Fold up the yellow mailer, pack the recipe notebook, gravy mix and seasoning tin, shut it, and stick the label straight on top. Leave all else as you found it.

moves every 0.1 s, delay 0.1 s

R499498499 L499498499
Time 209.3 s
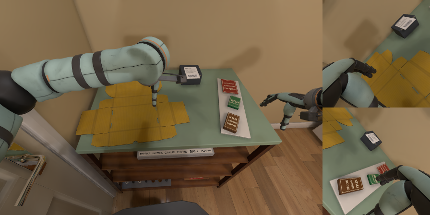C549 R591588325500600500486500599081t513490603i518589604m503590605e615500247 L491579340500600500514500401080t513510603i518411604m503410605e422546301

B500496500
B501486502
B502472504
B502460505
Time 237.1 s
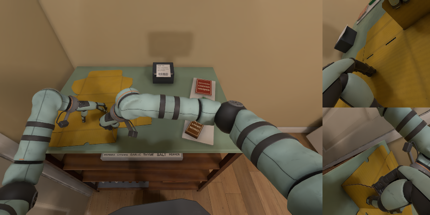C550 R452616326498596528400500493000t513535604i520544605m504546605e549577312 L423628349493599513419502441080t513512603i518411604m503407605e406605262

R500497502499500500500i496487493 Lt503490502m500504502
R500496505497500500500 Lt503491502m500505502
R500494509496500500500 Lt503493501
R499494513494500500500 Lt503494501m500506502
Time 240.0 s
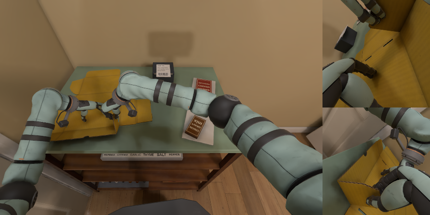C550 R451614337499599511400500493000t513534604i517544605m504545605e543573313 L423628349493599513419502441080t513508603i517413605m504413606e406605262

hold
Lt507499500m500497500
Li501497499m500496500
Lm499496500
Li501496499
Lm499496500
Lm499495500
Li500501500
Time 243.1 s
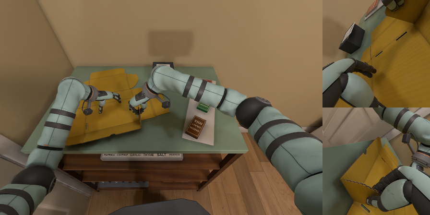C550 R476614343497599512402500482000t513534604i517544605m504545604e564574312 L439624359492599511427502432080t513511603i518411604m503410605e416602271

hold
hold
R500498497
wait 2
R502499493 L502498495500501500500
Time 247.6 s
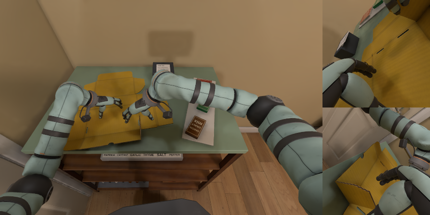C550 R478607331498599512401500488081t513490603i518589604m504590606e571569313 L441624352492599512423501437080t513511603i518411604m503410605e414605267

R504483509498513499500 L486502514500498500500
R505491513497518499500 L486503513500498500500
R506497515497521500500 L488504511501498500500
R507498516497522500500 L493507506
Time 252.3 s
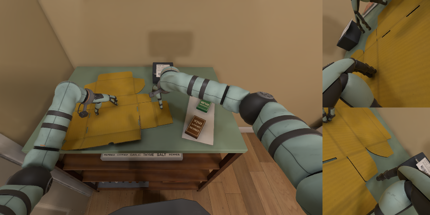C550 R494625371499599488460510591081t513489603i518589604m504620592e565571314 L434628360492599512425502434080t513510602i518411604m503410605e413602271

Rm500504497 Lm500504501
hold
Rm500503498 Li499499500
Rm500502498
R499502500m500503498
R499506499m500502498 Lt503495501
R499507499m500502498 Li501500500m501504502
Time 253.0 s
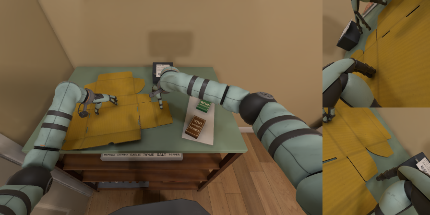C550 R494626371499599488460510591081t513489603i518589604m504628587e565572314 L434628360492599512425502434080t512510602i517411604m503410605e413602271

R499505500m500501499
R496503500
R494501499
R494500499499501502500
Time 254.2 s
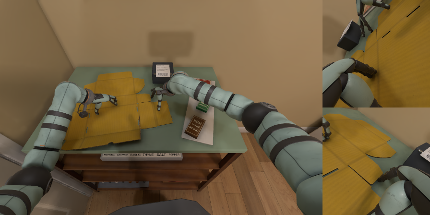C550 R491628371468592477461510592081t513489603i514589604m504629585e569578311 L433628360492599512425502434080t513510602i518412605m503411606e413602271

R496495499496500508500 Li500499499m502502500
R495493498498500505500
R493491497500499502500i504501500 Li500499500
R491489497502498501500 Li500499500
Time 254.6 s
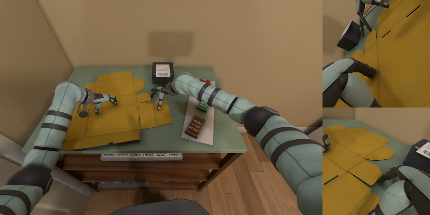C550 R491626370456586473462510592081t513489603i513588604m504629585e571580309 L433628360492599512425502434080t513510602i518412605m503411605e413602271

R489488497504498501500
R487487496505498498500i505500500 Li500499500m502501501
R484487495505498496500 Lt503495501
R481488495505498494500i505500501
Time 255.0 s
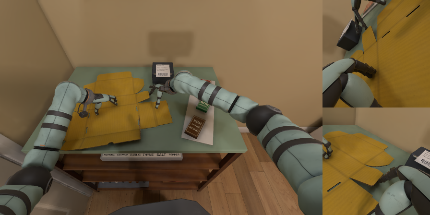C550 R488621370457587478462505592081t513489603i511589603m504629585e572578310 L433628360491599512425502434080t513510602i518411604m503412605e413602271

R479490494506497493500 Lm502500502
R477493494506496492500
R475496495504495490500i504499501
R476501496502492489500 Lt503496501i500501500m503499501
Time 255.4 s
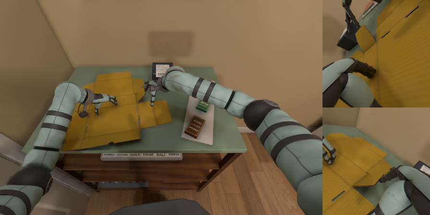C550 R482616369465593488462498592081t513489603i510591603m504629585e568575313 L433628361492599512425502434080t513509603i518410604m503411606e413602272

R478505497501489490500
R478509498501486491500 Lm504499500
R479514499501483491500
R481512501501483492500i501497501
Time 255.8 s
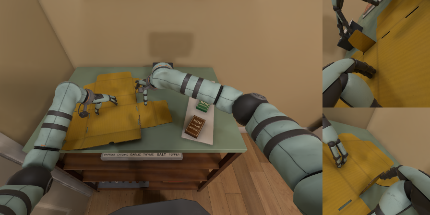C550 R474616368479597491449497586081t513489603i514593602m504629585e559572315 L433628361492599512425502434080t513509603i518411604m503411606e413602272

R485511501503484494500
R487513500504484495500i502501500 Lt500496501
R489516500504485495500i502501500 Lm502498500
R492515501504488496500 Lm502498500
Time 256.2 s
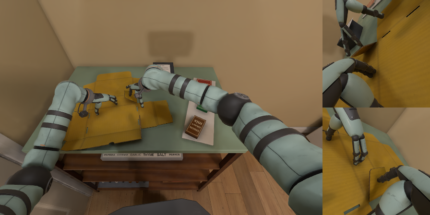C550 R467623368492599492427500569081t513490603i515588604m504629585e546572313 L433628360492599512425502434080t514509603i518411604m504411605e413602271

R495511502504490496500 Lt500496501m502498500
R498506502503494498500i502500500
R500501501
R502495501500499500500i502500500 Lm501498500
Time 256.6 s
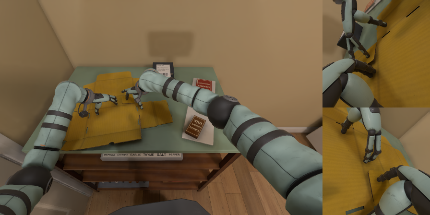C550 R465627368497600496420500560081t513490603i516589604m504629585e543573312 L433628360492599512425502433080t514509603i518411604m504411605e413602271

R504489501500498499500 Lt500496501m501498501
R504488501500498499500
R504490501500497500500
R503489501501496499500
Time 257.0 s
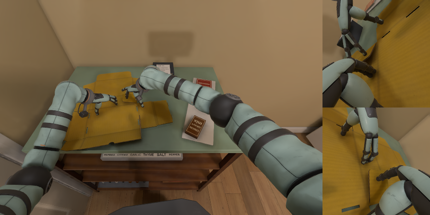C550 R466623369497600496418500558081t513490603i517589604m504629585e544572313 L433628360492599512425502434080t514509603i518411604m504411605e413602271

R503487501501496499500 Lt499496500m501498500
R501486501502495498500
R497485500503495498500
R493483499504491498500 Lt499496501
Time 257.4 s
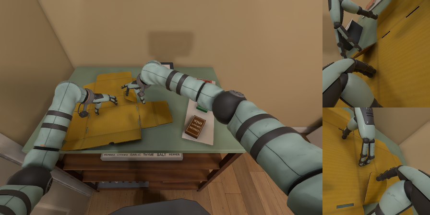C550 R467618369499600499415500552081t513490603i517589604m504629585e546569314 L433628360492599512425502434080t513509603i518411604m504410605e413602271

R490482499504486498500
R491484500504487498500
R494488500503490498500 Lm501498500
R497492501502493499500
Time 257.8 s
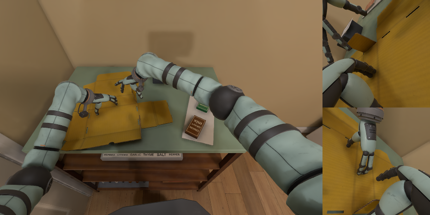C550 R464611369502600505407500537081t513490603i518589604m504629585e542566315 L434628360492599512425502433080t513509602i518411604m504411605e413602271

hold
hold
R500500500 Lm500498500
hold
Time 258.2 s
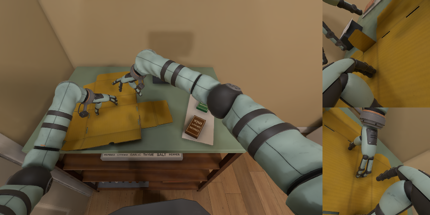C550 R463609369502600507405500531081t513490603i518589604m504629585e541565315 L434628360492599512425502433080t513509603i518411604m504411605e413602272

hold
R500500499 Lm501498501
Lt499496501
hold
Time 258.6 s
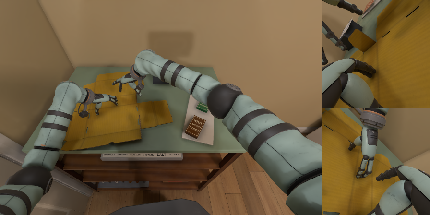C550 R463609369502600507405500531081t513490603i518589604m504629585e541565315 L434628360492599512425502434080t513509603i518411604m503410605e413602272

hold
R500500501 Lm501497500
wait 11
Lt498496500
hold
Lm501497500
hold
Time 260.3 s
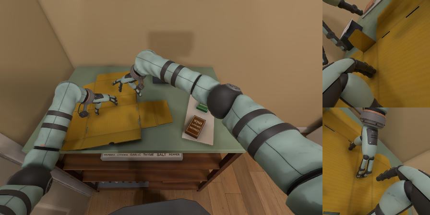C550 R463609369502600507405500531081t513490603i518589604m504629585e541565315 L434628360492599512425502433080t513509602i518411604m503410605e413602272

hold
hold
hold
hold
hold
hold
hold
hold
Lm501498500
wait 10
Lm501499501
hold
hold
Rt500503501i500499501m500497504 L500507500
R501499501502499500500t500510501i500490501m500456520 L500504500
R501498503505497499500t500515501i500485501m500449519 L502500499e504502501
R501497504510493499500t500513500 L508496497
R502495505513490499500t500509500i500490500e508499501 L516493494500500500500
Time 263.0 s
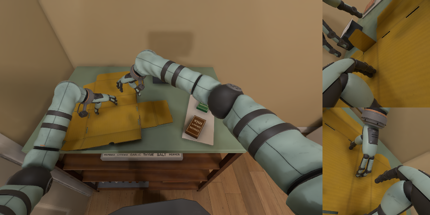C550 R463609369503599510404499529075t513498604i517579606m504593605e542565315 L434628360492599512425502434080t512507603i518411604m504410606e414602271

R503494504515489498500t500506500i500489500m500491500 L523493491500499500500t501502501
R503494504517489498500t500505500i500489500m500489500 L526497489t501504501m499501499
R503495504517488498500t500506500i500489500m500488500 L518503492500499500500
R502495505516488498500t500507500i500494500m500488500 L508508497t501502499
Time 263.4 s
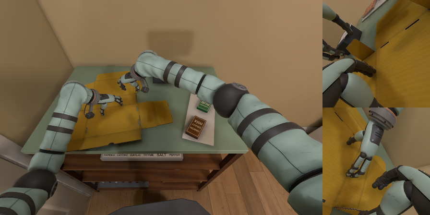C550 R464607373501593536401497511045t513510605i517564606m504571605e547565315 L443626356492599512426502433080t512509604i518411604m504410605e418605268

R502497507516489498500t500509500i500494500m500488500 L502509499t501501500
R503498507515490499500t500510500i500496500m500495500 L499507499
R505501505512491499500t500504500m500495500 L499507499
R507504505509493499500t500504500m500496500 Lm501500501
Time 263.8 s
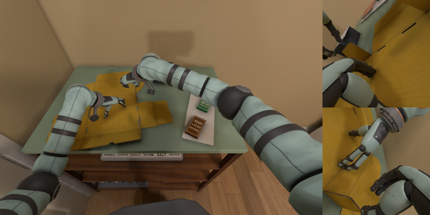C550 R464606376496584555400498495028t513518605i517557606m504560605e549567315 L444628356492599512426503433080t511511603i517411604m503410604e418606269

R506506504t500504499i500496499m500497499 L499507500t502499500
R504505502502499500500t500502500i501500500m500498500
Rt500501500i500501500 Lt503498501i501500500
R501501500 Lm501500501
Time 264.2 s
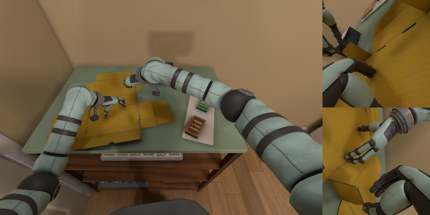C550 R466608379493579561401500489020t513522604i518554605m504556605e552569315 L444628357492599512426503433080t511512602i517411604m503411605e418606269

R501502500 Lm501500502
R501505500 Lt503497501
R500508500 Li500501500
R500511500 Lt504497501i500500501m501499501
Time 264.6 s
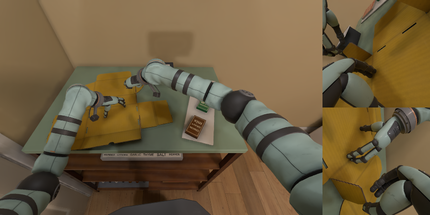C550 R467609379493578562401500489021t513522605i517556605m504556605e552570315 L444628357493599513426503433080t512512603i518411604m503411605e418606269

R500512500
R500511500 Lt504496502
R500509500
R501507500 Lm501499501
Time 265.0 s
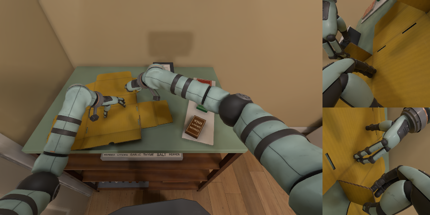C550 R467614379493578562401500489021t513522605i517556605m504556605e551573314 L444628357493599513426503433080t512512603i518411604m503411605e418606269

hold
R500500500
hold
Lt504496501m501499500
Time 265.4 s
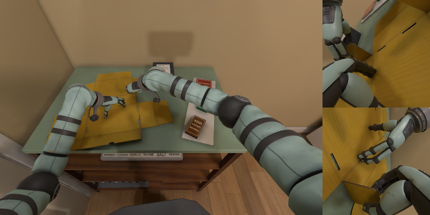C550 R467617379493578562401500489021t513522605i517556605m504556605e551574313 L444628357493599513426503433080t512511603i518411604m503410606e418606269

hold
hold
Lt504495502
hold
Li499500500
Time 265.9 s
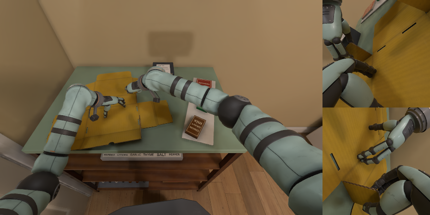C550 R467616379493578562401500489021t513522605i517556605m504556605e551574313 L444628357492599513426503433080t513511603i518411604m503410605e418606269

R501499500 Lt504495502
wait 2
R500499500t500505500i500495500m500495500 Lt504495502
R499499500
Rt500505500i500494500m500494500
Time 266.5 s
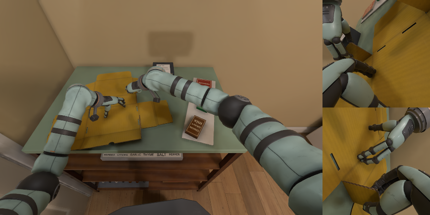C550 R467616379493578562401500489017t513524605i517554606m504553606e551574313 L444628357492599513426503433080t513511603i517411604m503410605e418606269

Rt500505500i500494500m500494500
R499499500t500505500i500494500m500494500
Rt500505500i500494500m500494500 Li501500500
Rt500505500i500494500m500495500
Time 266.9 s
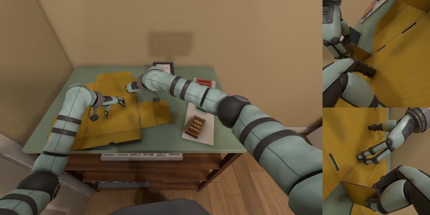C550 R466616378493578562401500489004t513530605i517547606m504546606e550574313 L444628357492599513426503433080t513511603i517411604m503410605e418606269

Rt500502499i500497499m500499499 Lm501500501
Rt501509496i500494497m500497497
Rt502517492i499491495m500495496 Lt505494502i500500499
Rt502522490i499488494m500493496
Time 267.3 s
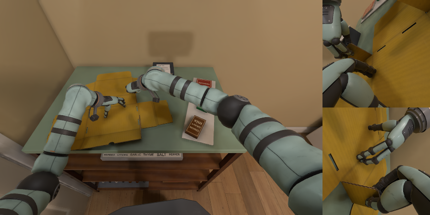C550 R466616379493578562401500489000t513532604i518543605m504545605e550573313 L444628357492599513426503433080t513511603i518411604m504410605e418606269

R500499499t502520491
R501498498 Lt504494502i500500501
R501497496 Li500501501
R502496494501500500500 Li500500501
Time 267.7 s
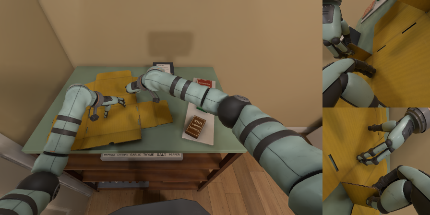C550 R466616378493578562401500489000t513533604i519543605m503544605e551574313 L444628357492599513426503433080t513511603i518410604m504410605e418606269

R502495491502500500500
R503495487503500500500
R504495484503500500500
R504497481503500501500
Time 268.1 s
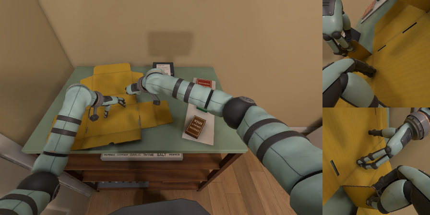C550 R467615374493576565401500489000t512533604i519543605m503544605e555575313 L444628356493599513426503433080t513511603i518410604m505410605e418606269

R504498479503500501500 Lm499500502
R504502478504500500500 Lm498500502
R504505478504500500500 Lt503494502
R504508480504500500500t506520491m501493497 Lm497500501
